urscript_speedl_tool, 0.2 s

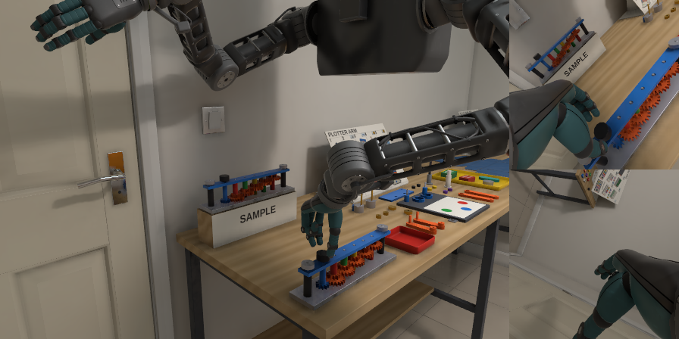R -322 -84 663, -87 44 21, -16 15 -98, 96, tips 15 -12 123, 21 106 124, 4 106 125, -13 107 122. L 141 338 703, 0 100 0, 34 0 -94, 42, tips 15 -18 125, 24 -76 126, 6 -76 125, -10 -40 66. Base. Camera 451, 0 23 97, 100 2 0

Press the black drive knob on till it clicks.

speedl(in_tool([0.000, 0.000, 0.000, 0.00, 0.00, 0.00]), a=5) # right
rq_move(0) # right
set_thumb([0.000, 0.000, 0.000]) # right
set_index([0.000, 0.000, 0.000]) # right
set_middle([0.000, 0.000, 0.000]) # right
set_ring([0.000, 0.000, 0.000]) # right
speedl(in_tool([-0.004, 0.020, -0.140, 0.00, 0.00, 0.00]), a=5) # left
rq_move(8) # left
set_thumb([0.000, 0.097, -0.002]) # left
set_index([0.000, -0.093, -0.002]) # left
set_middle([0.000, -0.099, 0.001]) # left
set_ring([0.000, 0.000, 0.000]) # left
set_base([0.000, 0.000, 0.00])
